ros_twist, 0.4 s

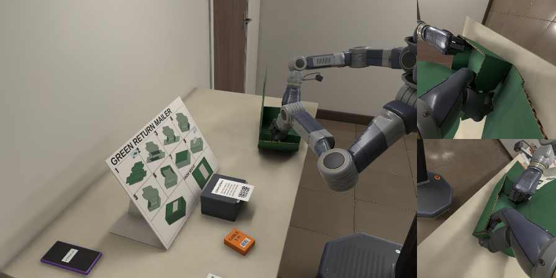R 501 -132 30, 9 -11 -99, -24 96 -13, 13, tips 15 28 125, 23 56 124, 6 57 123, -10 43 52, -22 41 51. L 516 92 15, 45 10 -89, -4 99 9, 1, tips 18 -32 109, 20 -48 106, 6 -47 63, -10 -43 55, -23 -41 50. Base. Camera 202 1236 742, 40 -76 -51, -89 -46 -2

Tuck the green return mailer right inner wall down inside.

right_twist: {linear: {x: 0.018, y: -0.010, z: 0.028}, angular: {x: 0.07, y: 0.02, z: 0.05}}
right_gripper: {position: 0.000}
right_thumb: {thumb_x: 0.010, thumb_y: 0.064, thumb_z: -0.039}
right_index: {index_x: -0.004, index_y: -0.033, index_z: -0.016}
right_middle: {middle_x: -0.002, middle_y: -0.031, middle_z: -0.017}
right_ring: {ring_x: 0.001, ring_y: 0.000, ring_z: 0.004}
right_little: {little_x: 0.000, little_y: 0.000, little_z: 0.000}
left_twist: {linear: {x: 0.000, y: 0.000, z: 0.000}, angular: {x: 0.00, y: 0.00, z: 0.00}}
left_gripper: {position: 0.000}
left_thumb: {thumb_x: 0.000, thumb_y: 0.000, thumb_z: 0.000}
left_index: {index_x: 0.000, index_y: 0.000, index_z: 0.000}
left_middle: {middle_x: 0.000, middle_y: 0.000, middle_z: 0.000}
left_ring: {ring_x: 0.000, ring_y: 0.000, ring_z: 0.000}
left_little: {little_x: 0.000, little_y: 0.000, little_z: 0.000}
cmd_vel: {linear: {x: 0.000, y: 0.000}, angular: {z: 0.000}}
